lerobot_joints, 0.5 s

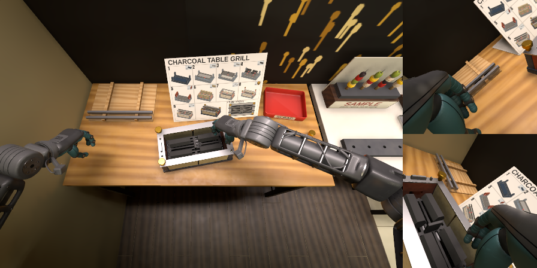R joints 54 45 -80 107 46 -46 25, 503 -76 161, 2 2 -100, 72 70 3, 38, tips 15 20 125, 24 74 125, 6 73 126, -10 40 66. L joints -25 54 15 120 51 -57 8, 436 411 193, 0 0 -100, -99 16 0, 24, tips 15 -27 124, 24 -67 125, 6 -66 125, -10 -40 66. Torso joints 723. Base. Head 1 66. Camera 219 1 824, 40 0 -91, 1 -100 0
{"right_j1.pos": 54.4, "right_j2.pos": 45.0, "right_j3.pos": -80.1, "right_j4.pos": 107.1, "right_j5.pos": 46.0, "right_j6.pos": -46.1, "right_j7.pos": 24.8, "right_grip.pos": 40, "right_thumb_x.pos": 15.0, "right_thumb_y.pos": 20.1, "right_thumb_z.pos": 124.8, "right_index_x.pos": 24.1, "right_index_y.pos": 73.5, "right_index_z.pos": 125.3, "right_middle_x.pos": 6.3, "right_middle_y.pos": 73.5, "right_middle_z.pos": 125.6, "right_ring_x.pos": -9.8, "right_ring_y.pos": 39.8, "right_ring_z.pos": 66.3, "left_j1.pos": -25.0, "left_j2.pos": 54.3, "left_j3.pos": 15.1, "left_j4.pos": 120.2, "left_j5.pos": 50.5, "left_j6.pos": -57.5, "left_j7.pos": 8.2, "left_grip.pos": 25, "left_thumb_x.pos": 15.1, "left_thumb_y.pos": -27.3, "left_thumb_z.pos": 123.8, "left_index_x.pos": 24.3, "left_index_y.pos": -66.5, "left_index_z.pos": 124.8, "left_middle_x.pos": 6.0, "left_middle_y.pos": -66.5, "left_middle_z.pos": 125.0, "left_ring_x.pos": -9.8, "left_ring_y.pos": -40.0, "left_ring_z.pos": 66.0, "t1.pos": 722.8, "forward.pos": 0.0, "left.pos": 0.0, "turn_left.pos": 0.0, "pan.pos": 0.6, "tilt.pos": 66.1}

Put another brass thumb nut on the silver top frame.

{"right_j1.pos": 44.1, "right_j2.pos": 60.4, "right_j3.pos": -75.8, "right_j4.pos": 113.8, "right_j5.pos": 31.8, "right_j6.pos": -44.1, "right_j7.pos": 44.5, "right_grip.pos": 40, "right_thumb_x.pos": 15.2, "right_thumb_y.pos": 20.2, "right_thumb_z.pos": 124.8, "right_index_x.pos": 24.2, "right_index_y.pos": 73.9, "right_index_z.pos": 125.3, "right_middle_x.pos": 6.2, "right_middle_y.pos": 73.4, "right_middle_z.pos": 125.6, "right_ring_x.pos": -9.8, "right_ring_y.pos": 39.7, "right_ring_z.pos": 66.3, "left_j1.pos": -25.0, "left_j2.pos": 54.3, "left_j3.pos": 14.9, "left_j4.pos": 120.2, "left_j5.pos": 50.4, "left_j6.pos": -57.5, "left_j7.pos": 8.3, "left_grip.pos": 25, "left_thumb_x.pos": 14.9, "left_thumb_y.pos": -28.0, "left_thumb_z.pos": 124.0, "left_index_x.pos": 24.3, "left_index_y.pos": -66.6, "left_index_z.pos": 124.8, "left_middle_x.pos": 6.0, "left_middle_y.pos": -66.5, "left_middle_z.pos": 125.0, "left_ring_x.pos": -9.9, "left_ring_y.pos": -40.0, "left_ring_z.pos": 66.1, "t1.pos": 723.3, "forward.pos": 0.1, "left.pos": 0.0, "turn_left.pos": 0.0, "pan.pos": 0.7, "tilt.pos": 66.1}
